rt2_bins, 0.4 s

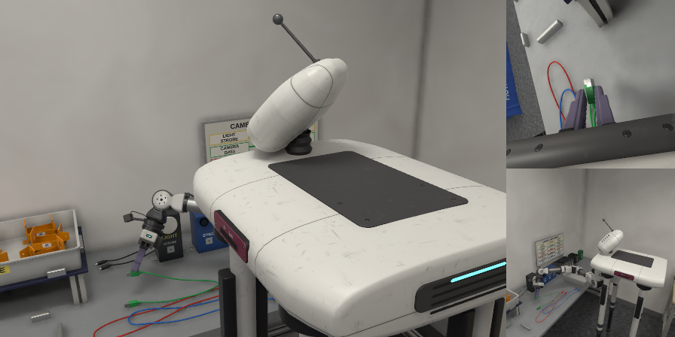R 716 277 102, -25 54 -80, 91 -15 -38, 14. Base. Camera -586 420 838, 87 -37 -32, -40 -92 -3

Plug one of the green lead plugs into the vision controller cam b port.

0 132 85 133 121 87 91 232 128 128 128
